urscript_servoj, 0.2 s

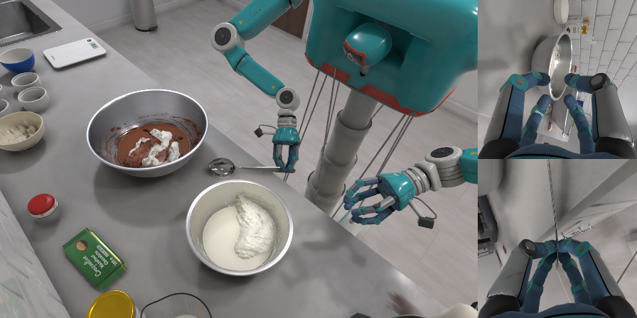R joints 44 35 -89 115 -4 -52 -69, 368 -21 907, 55 53 -64, -80 12 -59, 0, tips 0 -7 122, 6 0 122, 0 7 122, -8 0 122. L joints 81 70 -122 131 -33 -53 -9, 461 221 1063, 83 -42 -37, 55 51 66, 29, tips 0 21 123, 21 0 123, 0 -21 123, -21 0 123. Torso joints 590. Camera 901 286 1614, -48 -45 -75, -72 69 4
servoj([0.7687, 0.6170, -1.5466, 2.0004, -0.0729, -0.9112, -1.2051]) # right
rq_move(255) # right
set_thumb([0.000, -0.007, 0.122]) # right
set_index([0.006, 0.000, 0.122]) # right
set_middle([0.000, 0.007, 0.122]) # right
set_ring([-0.008, 0.000, 0.122]) # right
servoj([1.4131, 1.2148, -2.1279, 2.2815, -0.5772, -0.9306, -0.1555]) # left
rq_move(196) # left
set_thumb([0.000, 0.021, 0.123]) # left
set_index([0.021, 0.000, 0.123]) # left
set_middle([0.000, -0.021, 0.123]) # left
set_ring([-0.021, 0.000, 0.123]) # left
set_torso([0.590])

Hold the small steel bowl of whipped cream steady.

servoj([0.8209, 0.6209, -1.5253, 2.0602, 0.0035, -0.9714, -1.2134]) # right
set_thumb([0.000, 0.020, 0.099]) # right
set_index([-0.032, 0.000, 0.082]) # right
set_middle([0.000, -0.029, 0.085]) # right
set_ring([0.029, 0.000, 0.083]) # right
servoj([1.4128, 1.2156, -2.1279, 2.2810, -0.5783, -0.9298, -0.1547]) # left
rq_move(195) # left
set_thumb([0.000, 0.021, 0.124]) # left
set_index([0.022, 0.000, 0.124]) # left
set_middle([0.000, -0.022, 0.124]) # left
set_ring([-0.022, 0.000, 0.124]) # left
